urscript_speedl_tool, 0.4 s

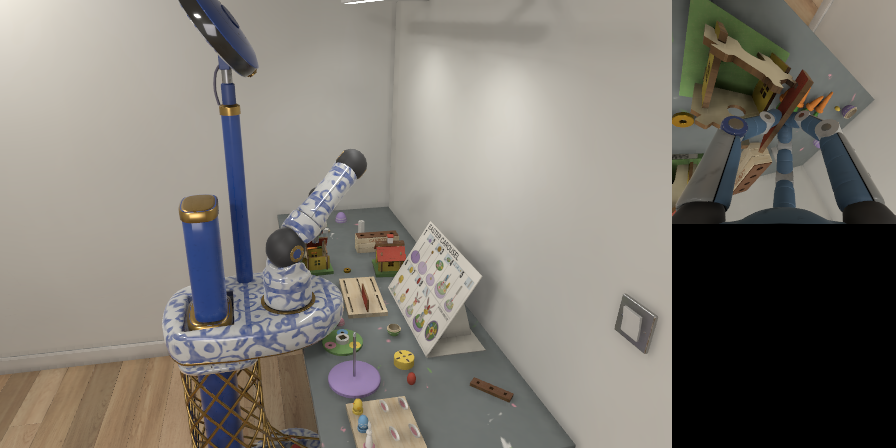R -96 831 1831, -11 87 48, -19 -49 85, 3, tips 0 -11 147, 5 5 146, -7 6 145. Base. Camera 953, 0 39 92, 100 1 0

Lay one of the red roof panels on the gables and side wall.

speedl(in_tool([-0.001, -0.012, 0.005, 0.00, 0.00, 0.00]), a=5)
rq_move(255)
set_thumb([0.000, 0.000, 0.000])
set_index([0.000, 0.000, 0.000])
set_middle([0.000, 0.000, 0.000])
set_base([0.000, 0.000, 0.000])
